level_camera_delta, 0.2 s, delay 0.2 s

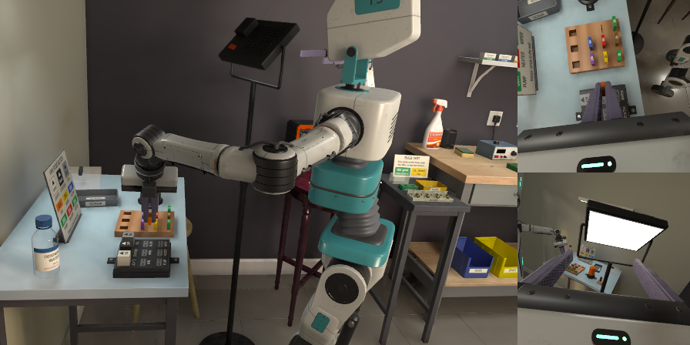R 222 93 1704, -85 7 -52, -52 -8 85, 128. L -236 502 1042, -8 90 42, 98 1 18, 8. Base. Camera 597, 3 32 95, 99 -10 0

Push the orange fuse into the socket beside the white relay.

R500500500 L509506409500500500492 B500500500
